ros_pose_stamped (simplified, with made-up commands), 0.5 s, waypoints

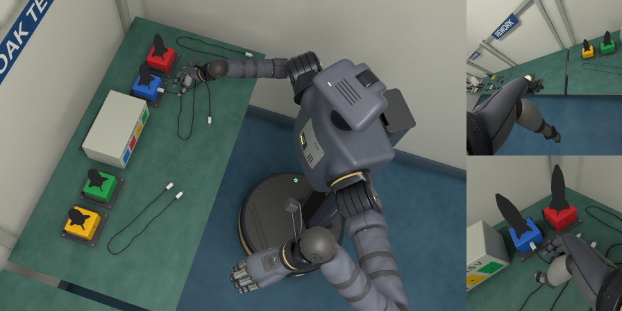R 442 -496 77, 65 30 -70, 17 -95 -25, 22, tips 15 21 124, 15 73 125, 7 43 74, -10 41 65, -22 39 58. L 402 325 532, 0 0 -100, -100 0 0, 96, tips 15 12 123, 21 -106 124, 4 -106 125, -13 -107 122, -28 -104 102. Base. Camera 566 474 1635, -16 -37 -91, -96 27 5
right_pose: {position: {x: 0.4423, y: -0.4957, z: 0.0773}, orientation: {x: -0.922, y: -0.034, z: -0.357, w: 0.149}}
right_gripper: {position: 0.0224}
right_thumb: {thumb_x: 0.0151, thumb_y: 0.0207, thumb_z: 0.1239}
right_index: {index_x: 0.0152, index_y: 0.0733, index_z: 0.1253}
right_middle: {middle_x: 0.0066, middle_y: 0.0431, middle_z: 0.0737}
right_ring: {ring_x: -0.0099, ring_y: 0.0410, ring_z: 0.0652}
right_little: {little_x: -0.0216, little_y: 0.0393, little_z: 0.0582}
left_pose: {position: {x: 0.4019, y: 0.3251, z: 0.5324}, orientation: {x: 0.707, y: -0.707, z: 0.000, w: 0.000}}
left_gripper: {position: 0.0960}
left_thumb: {thumb_x: 0.0150, thumb_y: 0.0120, thumb_z: 0.1231}
left_index: {index_x: 0.0211, index_y: -0.1057, index_z: 0.1242}
left_middle: {middle_x: 0.0040, middle_y: -0.1062, middle_z: 0.1253}
left_ring: {ring_x: -0.0125, ring_y: -0.1069, ring_z: 0.1215}
left_little: {little_x: -0.0281, little_y: -0.1044, little_z: 0.1022}
base: {forward: 0.0000, left: 0.0000, turn_left: 0.000}

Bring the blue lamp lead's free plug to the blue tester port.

right_pose: {position: {x: 0.4059, y: -0.4622, z: 0.0784}, orientation: {x: -0.879, y: -0.278, z: -0.312, w: 0.231}}
right_gripper: {position: 0.0228}
right_thumb: {thumb_x: 0.0153, thumb_y: 0.0214, thumb_z: 0.1240}
right_index: {index_x: 0.0152, index_y: 0.0735, index_z: 0.1253}
right_middle: {middle_x: 0.0066, middle_y: 0.0434, middle_z: 0.0736}
right_ring: {ring_x: -0.0099, ring_y: 0.0400, ring_z: 0.0658}
right_little: {little_x: -0.0216, little_y: 0.0393, little_z: 0.0598}
left_pose: {position: {x: 0.4020, y: 0.3252, z: 0.5323}, orientation: {x: 0.707, y: -0.707, z: 0.000, w: 0.000}}
base: {forward: 0.0002, left: 0.0000, turn_left: 0.001}
